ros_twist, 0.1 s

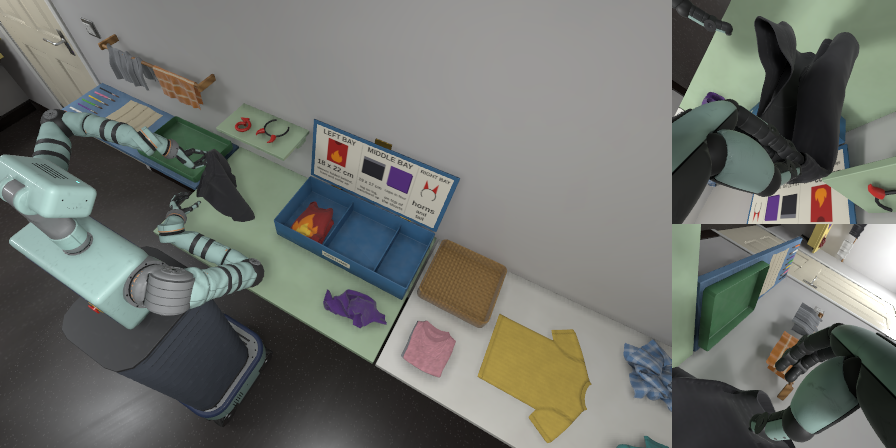R 361 103 313, 94 -2 -34, 1 100 -1, 44, tips 12 11 104, 18 68 105, 3 67 105. L 487 102 441, 94 -19 -28, 34 49 81, 0, tips 12 -38 102, 18 -45 106, 4 -44 105. Base. Camera -83 -767 1385, 48 28 -83, 51 -86 1

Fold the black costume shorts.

right_twist: {linear: {x: 0.072, y: -0.001, z: -0.012}, angular: {x: 0.00, y: 0.00, z: 0.00}}
right_gripper: {position: 0.044}
right_thumb: {thumb_x: 0.000, thumb_y: 0.000, thumb_z: 0.000}
right_index: {index_x: 0.000, index_y: 0.000, index_z: 0.000}
right_middle: {middle_x: 0.000, middle_y: 0.000, middle_z: 0.000}
left_twist: {linear: {x: 0.000, y: 0.000, z: 0.000}, angular: {x: 0.00, y: 0.00, z: 0.00}}
left_gripper: {position: 0.000}
left_thumb: {thumb_x: 0.000, thumb_y: 0.000, thumb_z: 0.000}
left_index: {index_x: 0.000, index_y: 0.000, index_z: 0.000}
left_middle: {middle_x: 0.000, middle_y: 0.000, middle_z: 0.000}
cmd_vel: {linear: {x: 0.000, y: 0.000}, angular: {z: 0.00}}
